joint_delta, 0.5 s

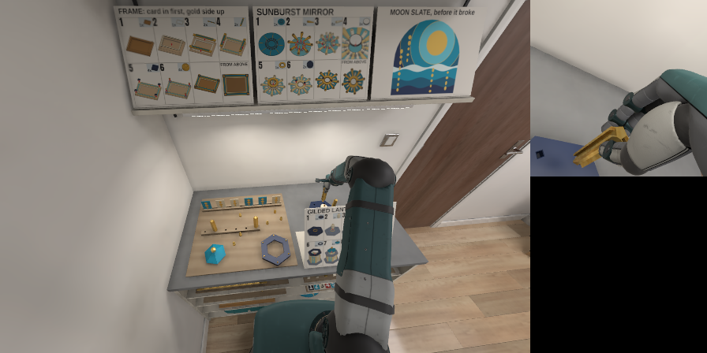R joints 16 51 85 9 2, 708 -164 975, -3 3 -100, 96 -29 -4, 4, tips 16 38 123, 24 57 125, 6 56 125. Torso joints 748. Base. Camera 23 173 1706, 74 1 -68, 1 -100 0

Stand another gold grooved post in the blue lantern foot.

R515527492457544496t501509497i499494498m500494497 B500500500
